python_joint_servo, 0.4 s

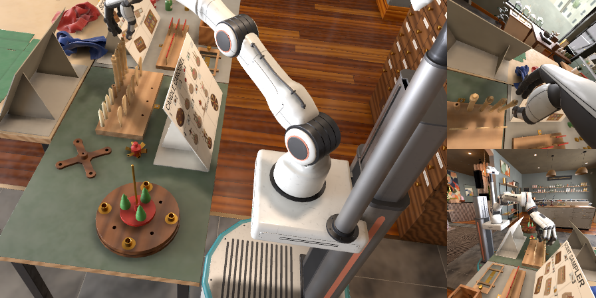R joints 43 60 33 -1 61 -43, 736 -532 210, 0 -1 -100, 93 -38 0, 34, tips 22 39 177, 33 94 178, 8 94 178, -14 57 93, -31 56 85. Torso joints 522. Base. Camera 286 770 1059, 1 -68 -74, -99 -10 9
arm.servo_j([0.743, 1.044, 0.584, -0.023, 1.065, -0.743])
arm.gripper.move(0.034)
arm.move_thumb(0.022, 0.039, 0.177)
arm.move_index(0.033, 0.094, 0.178)
arm.move_middle(0.008, 0.094, 0.178)
arm.move_ring(-0.014, 0.057, 0.093)
arm.move_little(-0.031, 0.056, 0.085)
torso.move(0.522)
base.move(0.000, 0.000, 0.000)

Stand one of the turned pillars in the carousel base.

arm.servo_j([0.744, 1.038, 0.680, 0.044, 0.959, -0.749])
arm.gripper.move(0.033)
arm.move_middle(0.008, 0.093, 0.178)
arm.move_little(-0.030, 0.055, 0.084)
